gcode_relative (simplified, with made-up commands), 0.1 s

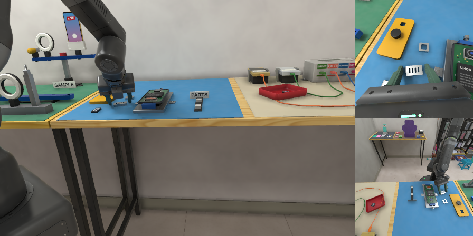R 515 158 880, 41 53 -74, 78 -62 0, 58. Camera 23 -518 1100, 72 61 -35, 63 -78 -6

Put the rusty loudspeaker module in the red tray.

G91 G1 X0.0 Y-1.9 Z10.3
